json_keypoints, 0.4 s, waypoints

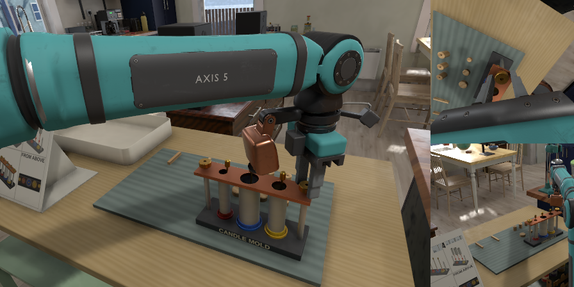R 553 -504 174, 0 0 -100, -85 -52 0, 35. Camera 120 -495 489, 82 32 -48, 34 -94 -5
{"arm": {"points": [552.9, -504.0, 294.3, 576.4, -490.0, 174.3, 529.7, -518.7, 174.3]}}

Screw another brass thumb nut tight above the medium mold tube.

{"arm": {"points": [553.5, -504.0, 294.1, 569.0, -495.4, 174.1, 538.0, -513.3, 174.2]}}
